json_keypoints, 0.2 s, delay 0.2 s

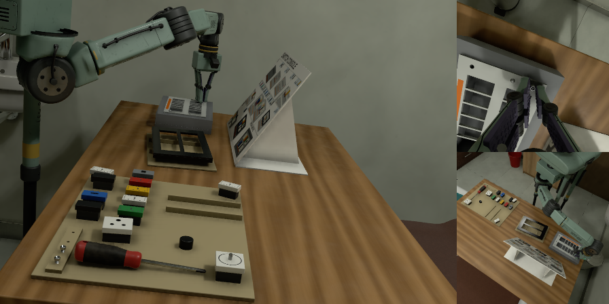R 419 634 67, 0 0 -100, 79 61 0, 8. Base. Camera 939 -1144 454, -21 93 -29, 96 26 14
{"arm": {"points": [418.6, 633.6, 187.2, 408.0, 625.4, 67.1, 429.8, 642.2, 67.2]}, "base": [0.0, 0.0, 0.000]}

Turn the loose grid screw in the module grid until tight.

{"arm": {"points": [419.5, 633.5, 187.2, 404.2, 622.9, 67.1, 435.1, 644.4, 67.2]}, "base": [-0.1, 0.1, 0.000]}
